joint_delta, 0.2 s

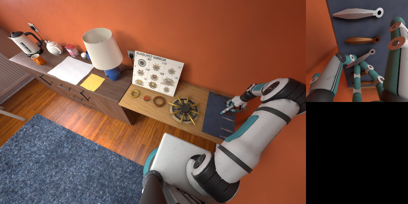R joints 21 56 80 0 45 -54, 644 -223 20, 0 0 -100, 84 54 0, 16, tips 0 -16 146, 107 -35 134, 9 13 146, -9 13 146, -108 -35 133. Torso joints 710. Base. Camera 4 212 830, 46 20 -87, 40 -91 0

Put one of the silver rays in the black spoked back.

R500500500500500500485t500502499i496501503m499498499r501498499l504502504 B500500500
